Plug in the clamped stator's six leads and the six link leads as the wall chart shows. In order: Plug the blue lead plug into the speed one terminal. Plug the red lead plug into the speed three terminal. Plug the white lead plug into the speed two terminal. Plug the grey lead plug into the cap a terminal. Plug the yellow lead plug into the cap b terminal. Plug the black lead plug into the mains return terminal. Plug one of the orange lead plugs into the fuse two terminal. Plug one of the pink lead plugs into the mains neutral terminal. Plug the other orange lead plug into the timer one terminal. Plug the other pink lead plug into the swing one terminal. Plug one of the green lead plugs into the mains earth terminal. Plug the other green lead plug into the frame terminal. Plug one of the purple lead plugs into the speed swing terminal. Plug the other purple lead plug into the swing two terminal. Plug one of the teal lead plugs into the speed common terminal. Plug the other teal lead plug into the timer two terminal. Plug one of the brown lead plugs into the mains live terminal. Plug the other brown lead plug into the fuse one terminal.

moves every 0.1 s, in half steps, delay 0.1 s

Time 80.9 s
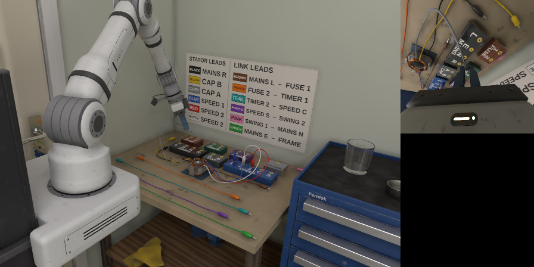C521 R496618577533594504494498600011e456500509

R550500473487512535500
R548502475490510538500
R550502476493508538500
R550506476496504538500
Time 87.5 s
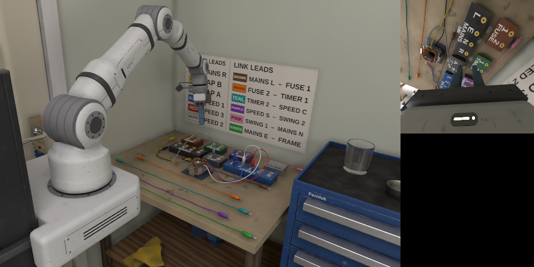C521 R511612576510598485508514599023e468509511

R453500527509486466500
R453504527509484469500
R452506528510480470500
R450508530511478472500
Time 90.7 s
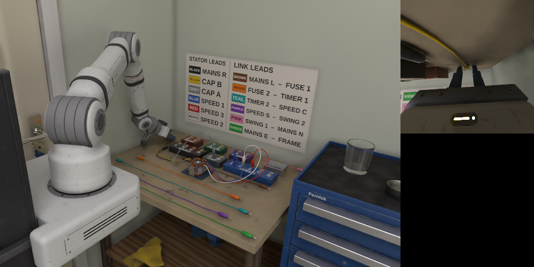C521 R477644614550559564421499562023e442531529

hold
hold
R500502500500500500477
hold
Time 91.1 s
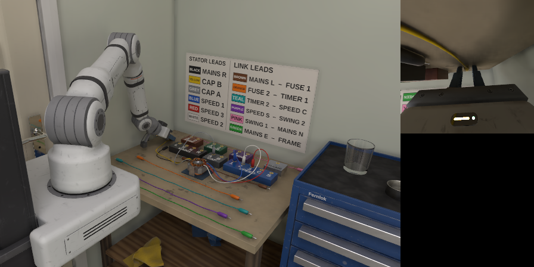C521 R477645614550558564421499562023e442532529

hold
hold
hold
hold
R500492500
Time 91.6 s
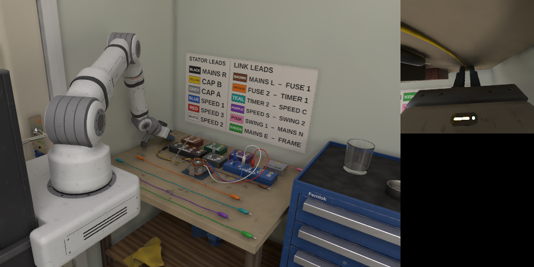C521 R477645614550558564421500562011e442532529

R500480500
R501460499499506501500
R504442493494514503500
R510426490491522506500
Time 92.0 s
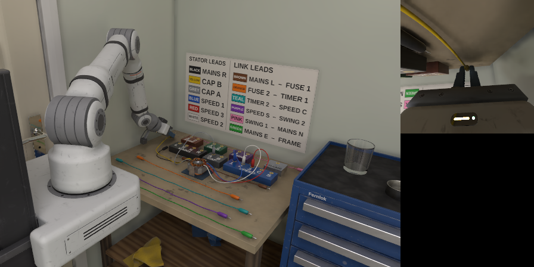C521 R477639614551559562423499564011e442528528

R514418486490530510500
R516416482489534511500
R518418479489534514500
R521422473490534516500
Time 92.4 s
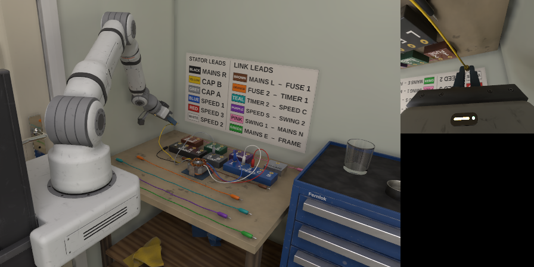C521 R480622611558567546438500579011e440516523

R528424469493536516500
R533426465494536514500
R535430462494536514500
R540436458493536516500
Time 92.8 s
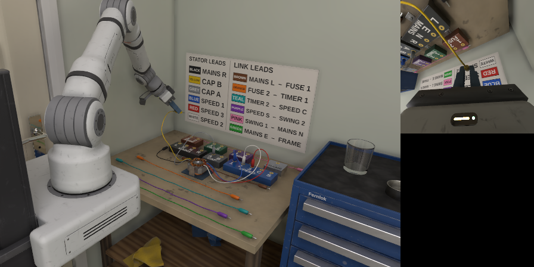C521 R486606604559576527460498592011e442506516

R544440453493534516500
R550446451494534517500
R553452448493534518500
R555462445493532521500
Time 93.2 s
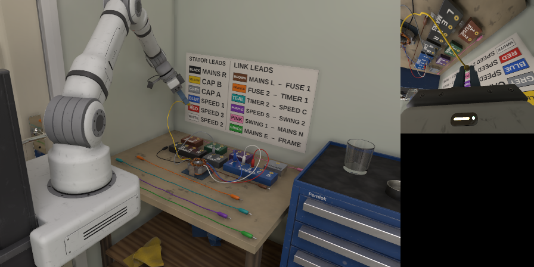C521 R496594594554584509485499599011e447499511

R557470444494530523500
R558480439493528524500
R558488439494526525500
R560496441494524528500
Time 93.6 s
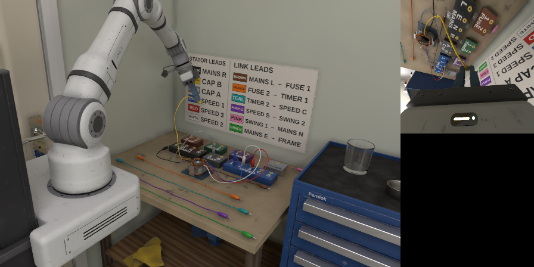C521 R508588582539592495506503600011e456496506

R560506441496522530500
R557516444497520531500
R554526446500518534500
R551536449503516534500
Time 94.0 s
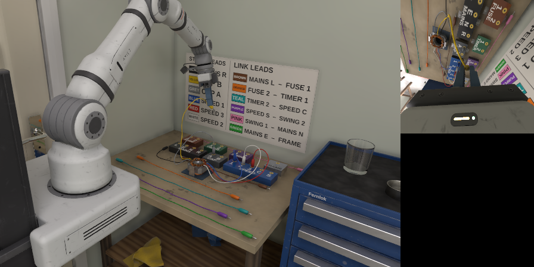C521 R520590569516598488521508598011e468497502

R548546452504514535500
R543554458507512535500
R537562463510510535500
R530568470511506534500
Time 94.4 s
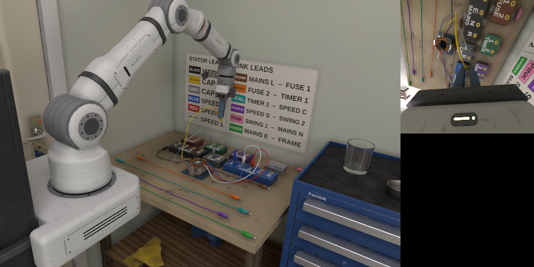C521 R530601560489599492527511596011e482504499

R523572475513506535500
R514576483517504534500
R509576489518504533500
R503564497520502531500
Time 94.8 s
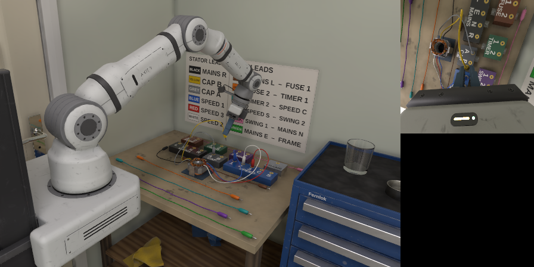C521 R534616555464593503528508596011e495516497

R499552501521500530500
R497534500517500523500
R497520500513500516500
hold
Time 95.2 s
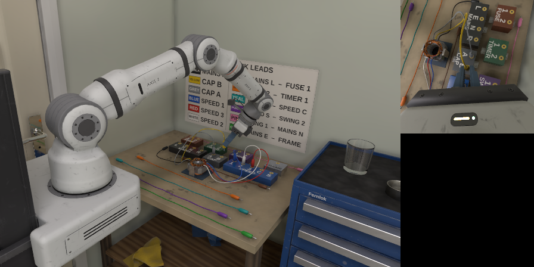C521 R535626555448584514528501596011e504529496

R497502500
hold
hold
R500510500499504501500
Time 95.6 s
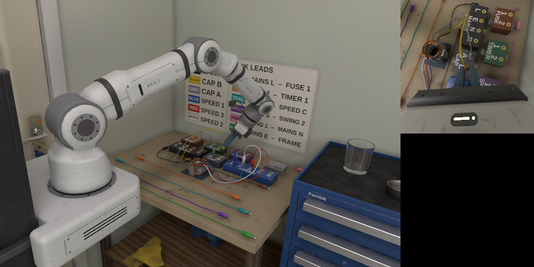C521 R534627555445582516528499596011e505530495

R500522500499504504500
R500524500499504504500
R499518501
R496512501
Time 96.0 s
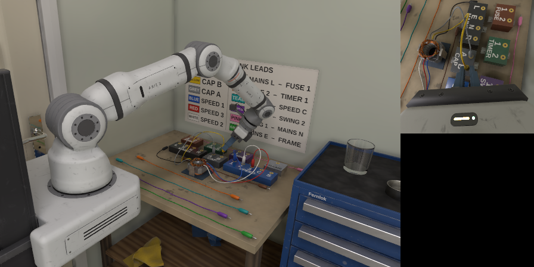C521 R534631556444581517530501595011e506533496

R493510501
R492508503
R492508503
R494508500
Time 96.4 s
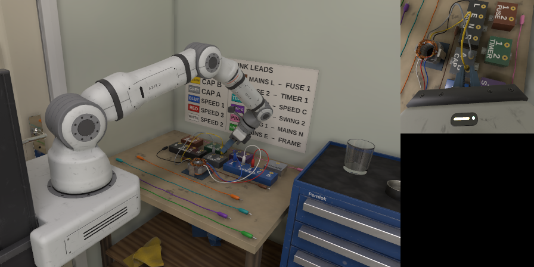C521 R533633556444581517530501595011e506534496

R499512499
R500520500
R500524500
R499526499
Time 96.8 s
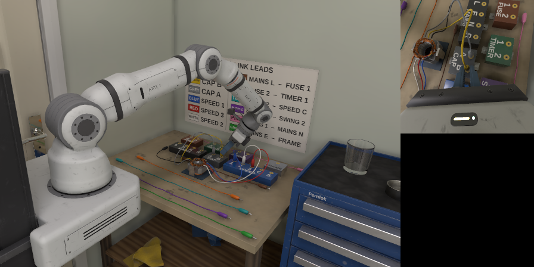C521 R533635556444581517530501595011e507536497

R499530499
R497524500
hold
R497514500
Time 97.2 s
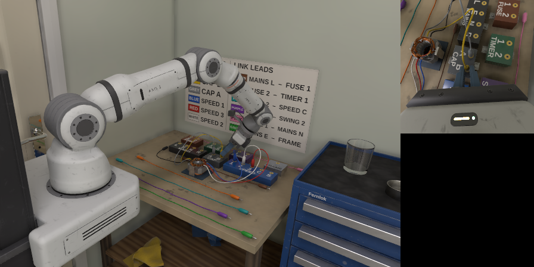C521 R533636556443580518530500595011e507538497

R497506500
R499500499
R499498499
hold
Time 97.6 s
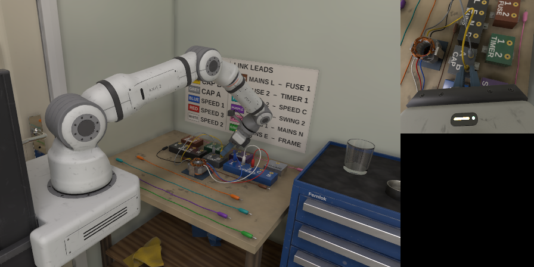C521 R533636556444581518530500595011e507537497

hold
R499498499500498500512
hold
hold
hold
